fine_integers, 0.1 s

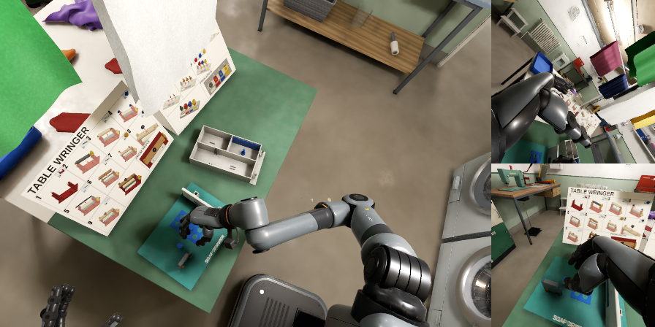R 506 -168 166, 11 53 -84, 98 -20 1, 28, tips 17 25 123, 26 69 124, 6 69 124, -13 40 67. L 602 36 415, -2 -100 4, -99 2 11, 96, tips 17 13 122, 29 -106 124, 6 -107 125, -18 -107 121. Camera 415 -87 1000, 4 -40 -92, -93 -35 12
50584,-16754,16579,-20976,-17228,-6276,2757,1711,2485,12326,2550,6873,12444,560,6911,12417,-1311,4034,6693,60239,3596,41465,12177,-11113,11297,9600,1685,1261,12197,2905,-10594,12350,560,-10686,12460,-1800,-10704,12098

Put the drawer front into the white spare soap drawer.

50703,-15953,15166,-20984,-17208,-6300,2749,1709,2476,12369,2533,6884,12446,560,6921,12422,-1303,4026,6624,60197,3571,41482,12173,-11118,11300,9600,1683,1261,12197,2905,-10594,12350,560,-10686,12460,-1800,-10705,12098
